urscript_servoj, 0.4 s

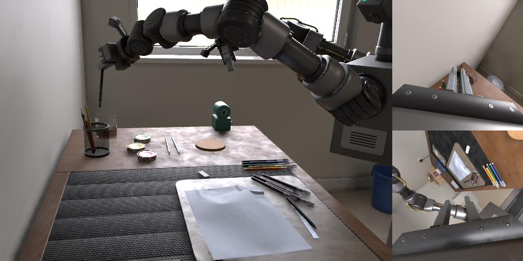R joints 112 -12 -93 38 -64 79 -23, 500 173 303, -56 69 -46, -5 -58 -81, 33. L joints -42 139 25 74 -12 8 -53, 775 480 294, 88 -7 -47, -12 -99 -8, 6. Torso joints 520. Camera -126 1285 469, 53 -79 -31, -82 -57 4
servoj([1.9634, -0.2102, -1.6163, 0.6601, -1.1091, 1.3828, -0.4006]) # right
rq_move(178) # right
servoj([-0.7353, 2.4283, 0.4300, 1.2855, -0.2113, 0.1396, -0.9212]) # left
rq_move(240) # left
set_torso([0.520])

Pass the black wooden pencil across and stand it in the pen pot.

servoj([1.9637, -0.2109, -1.6178, 0.6590, -1.1075, 1.3840, -0.3999]) # right
servoj([-0.8169, 2.4011, 0.4249, 1.3265, -0.1427, 0.0497, -0.9373]) # left
rq_move(255) # left
